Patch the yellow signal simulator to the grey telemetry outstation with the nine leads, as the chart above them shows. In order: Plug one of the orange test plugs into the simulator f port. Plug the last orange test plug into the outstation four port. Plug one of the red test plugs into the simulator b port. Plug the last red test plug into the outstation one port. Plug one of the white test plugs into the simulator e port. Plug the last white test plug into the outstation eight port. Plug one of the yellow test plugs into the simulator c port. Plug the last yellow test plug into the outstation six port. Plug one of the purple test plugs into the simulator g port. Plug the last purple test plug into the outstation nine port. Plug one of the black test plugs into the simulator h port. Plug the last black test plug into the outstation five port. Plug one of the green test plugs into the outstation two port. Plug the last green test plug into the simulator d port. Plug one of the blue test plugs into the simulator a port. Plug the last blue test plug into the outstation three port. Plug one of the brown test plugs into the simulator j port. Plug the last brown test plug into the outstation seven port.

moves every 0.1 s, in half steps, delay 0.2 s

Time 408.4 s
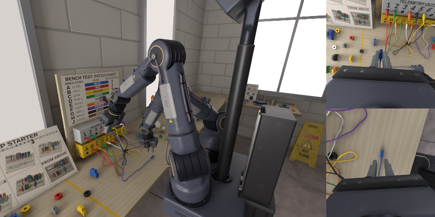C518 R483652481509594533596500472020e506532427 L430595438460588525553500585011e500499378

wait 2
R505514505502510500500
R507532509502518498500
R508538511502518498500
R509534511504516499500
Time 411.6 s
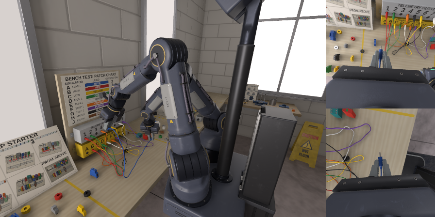C518 R484622483507595531598500478011e525512429 L429589438460588525553500585011e501498375

R494394489496474501500 L502482498
R494396489496476501500 L502474498
R492394489496476501500 L502464498502500502500
R491394491498478498500 L501450496
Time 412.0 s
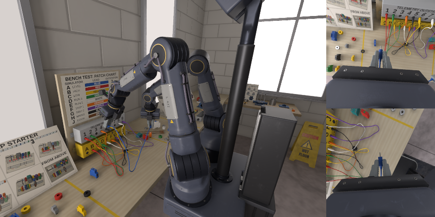C518 R483598481500596528600501499011e543502433 L429585438460588525553500585011e502498373

R489394493502478500500e544486512 L499438492503500504500
R483396494504478499500 L497428490503500506500
R479400495506476501500 L496422488503500508500
R473422495508472501500 L494436487505500507500
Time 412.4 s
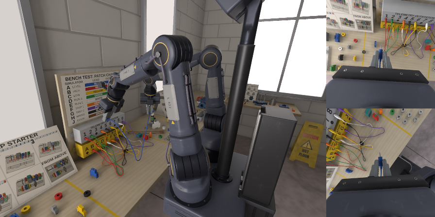C518 R480575479495596528599500516011e554498437 L429572437458587526553500585011e504497366

R471452494510468503500 L494460483505500509500
R467474492510466503500 L493478481506500511500
R467488492509464505500 L495488480508500511500
R469496492509464505500 L494494483507500509500
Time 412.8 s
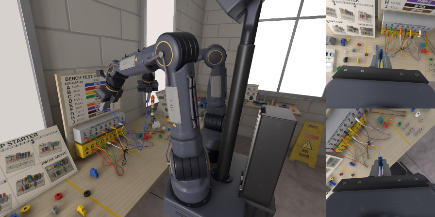C518 R474563478488594532593500536011e556497438 L427562434452583529553500585011e506496358

R469498492509464505500 L494496483505500509500
R469498492507466505500 L496496482505500509500
R467498492507466507500 L493496481506500511500
R468498490507466507500 L494496483506500511500
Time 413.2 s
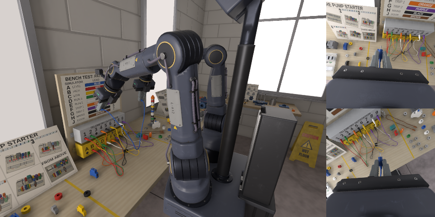C518 R467562477476591533580499560011e556497441 L426561430447578533553500585011e506497352

R471498492505466507500 L496498482505500509500
R475498493505472507500 L496498484505500507500
R479498493505478505500 L498496488505500507500
R485498494503482504500 L499498490
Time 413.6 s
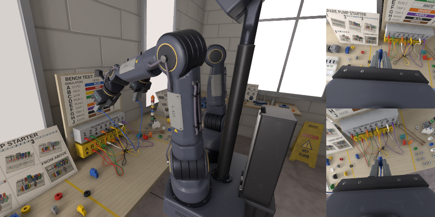C518 R459562475462588530561500579011e557496444 L424561426441571537553500585011e506497346

R491498495501488504500 L499498494503500504500
R498498498500494502500 L502498498
R502498500
hold
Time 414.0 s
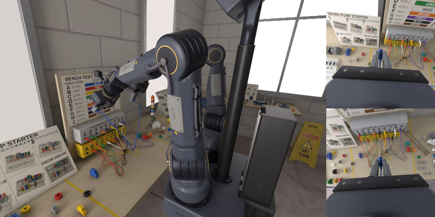C518 R456562474458586527553500585011e557496446 L423561424439569538553500585011e506498343

hold
hold
B505498500
B517494500
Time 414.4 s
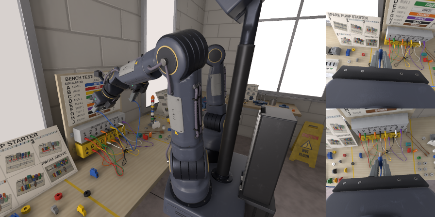C518 R456562474458586527553500585011e557496446 L423561424439569539553500585011e506498343

B531488500
B543484500
B550481500
B553480500
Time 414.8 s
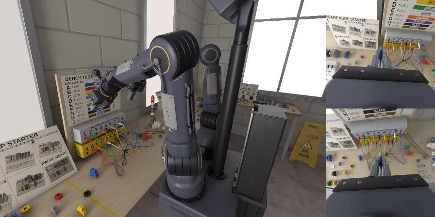C518 R446562486458586527553500585011e549496456 L413561437438569539553500585011e498498354

B550481500
B541485500
B531489500
B517494500
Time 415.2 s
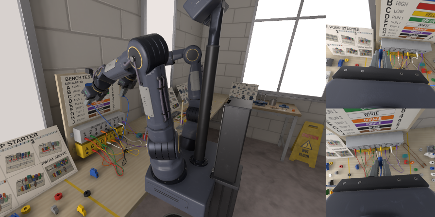C518 R433562503458587527553500585011e535496474 L400561453439569538553500585011e484498371

hold
hold
hold
hold
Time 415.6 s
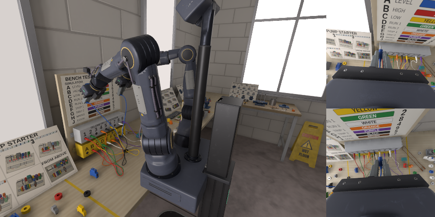C518 R432562505458586527553500585011e533496477 L399560456438569539553500585011e481498374

hold
hold
hold
hold
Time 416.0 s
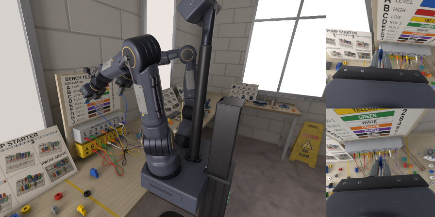C518 R431562506458587527553500585011e532496477 L398561456439569538553500585011e481498375

hold
hold
hold
R504506499 L504522499
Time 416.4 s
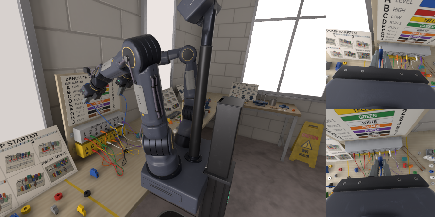C518 R431562505458587527553500585011e532496477 L398561456439569538553500585011e481498375

R504514499 L504548499
R502524500 L504574497
R502528500 L504590497
R504530499 L504600499
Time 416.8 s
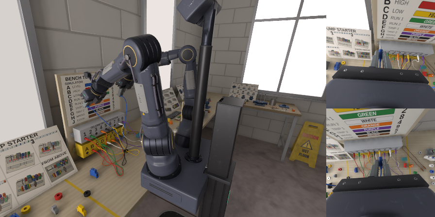C518 R431565505458587527553500585011e531497477 L398570456438569538553500585011e482497380

R504528501 L504600499
R504524499 L504600499
R504520499 L502600500
R502516500 L500600502
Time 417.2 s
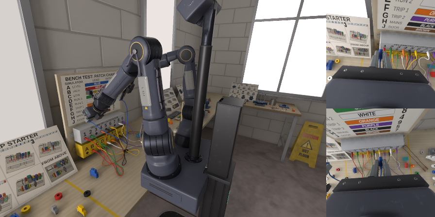C518 R431572505458587527553500585011e530497477 L398593456439569538553500585011e483497407

R502510500 L496598503
R502504498 L496600503
R502502498 L495600505
L493600509e463596602
